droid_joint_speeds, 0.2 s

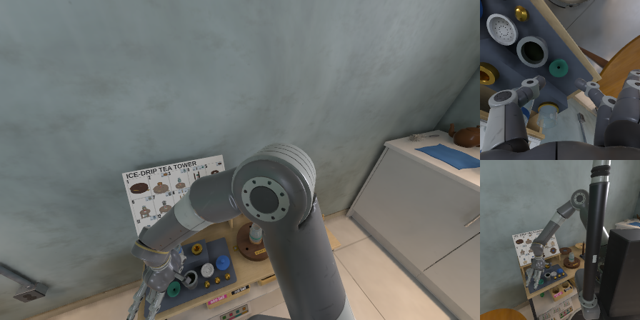R joints -36 27 37 120 -35 41 -82, 236 449 92, 0 10 -99, -94 34 3, 55, tips 0 -40 175, 30 122 159, 0 39 178, -30 124 157. Torso joints 645. Base. Camera 27 168 811, 81 9 -58, 12 -99 0

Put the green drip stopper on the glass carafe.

[-0.06, 0.05, -0.04, 0.00, -0.06, -0.06, 0.05, 0.64, 0.000, 0.000, 0.000, 0.000, 0.001, -0.005, 0.000, 0.000, 0.000, 0.000, 0.000, 0.000, 0.000, 0.000, 0.000, 0.00]
